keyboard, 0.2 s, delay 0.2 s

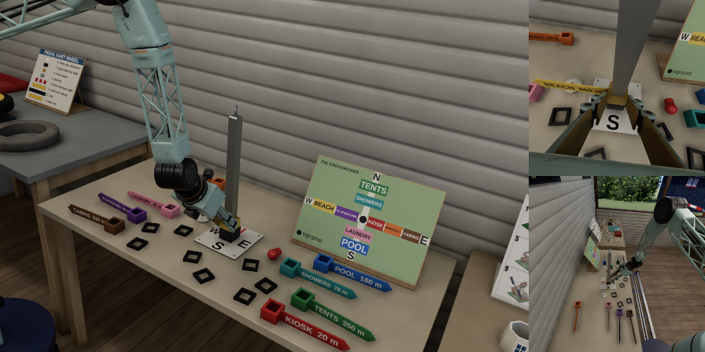R -69 755 1178, 35 76 55, 84 0 -54, 47. Camera 839, 4 44 90, 100 -8 0

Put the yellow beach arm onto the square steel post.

> f1 z18
